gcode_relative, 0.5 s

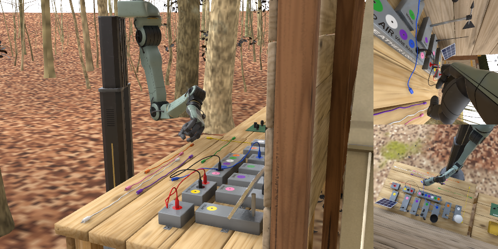R 316 -499 158, -56 -43 -71, 60 -80 1, 12, tips 22 34 128, 23 78 130, 8 52 90, -13 48 79. Base. Camera 498 -2195 625, -10 97 -23, 100 9 -2

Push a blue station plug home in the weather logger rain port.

G91 G1 X-24.8 Y-63.7 Z-82.4
